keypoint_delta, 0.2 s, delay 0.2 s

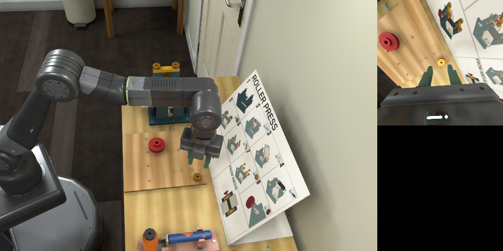R 73 843 551, -1 100 1, 97 1 -25, 37. Base. Camera 937, 4 77 63, 100 -5 0

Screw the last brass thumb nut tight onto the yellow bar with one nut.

R501523492501500495502500501 B500500500
